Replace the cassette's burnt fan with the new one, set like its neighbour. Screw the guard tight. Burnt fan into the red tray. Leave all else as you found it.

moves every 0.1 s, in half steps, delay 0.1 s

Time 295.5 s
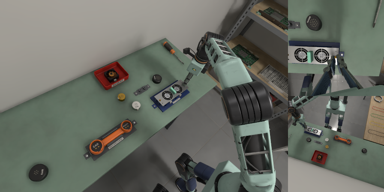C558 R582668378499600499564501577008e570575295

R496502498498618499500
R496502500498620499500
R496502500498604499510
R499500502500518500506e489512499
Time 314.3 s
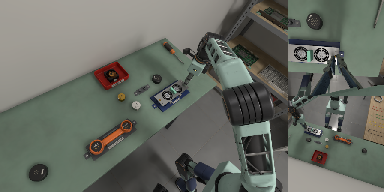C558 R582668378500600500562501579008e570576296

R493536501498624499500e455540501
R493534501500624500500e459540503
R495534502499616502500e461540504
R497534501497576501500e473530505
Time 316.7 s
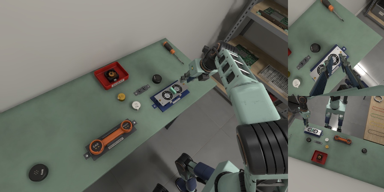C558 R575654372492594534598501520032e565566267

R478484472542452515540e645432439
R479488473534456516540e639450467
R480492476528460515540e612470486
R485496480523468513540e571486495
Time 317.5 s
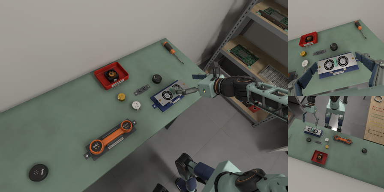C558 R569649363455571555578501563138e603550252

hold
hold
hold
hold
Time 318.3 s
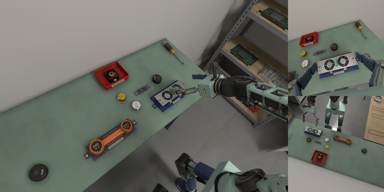C558 R569649363455571554578501563138e603550252

done
